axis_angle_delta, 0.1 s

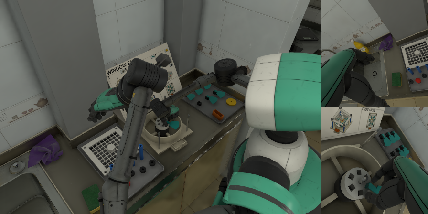R 479 -222 854, -8 -6 -100, 13 -99 5, 12, tips 15 28 124, 15 65 126, 6 44 68, -10 41 60, -22 40 54. L 424 172 1247, 0 0 -100, -100 0 0, 96, tips 15 12 123, 21 -106 124, 4 -106 125, -13 -107 122, -28 -104 102. Base. Camera 110 507 1719, 36 -63 -69, -87 -49 1

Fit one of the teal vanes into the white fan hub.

right position: 0.0 0.0 0.0; gripper: 1.4; thumb: -0.1 -0.2 0.0; index: 0.0 0.0 0.0; middle: 0.0 -0.1 0.5; ring: 0.0 -0.1 0.5; little: 0.1 -0.1 0.4
left position: 0.0 0.0 0.0
base: 0.0 0.0 0.0
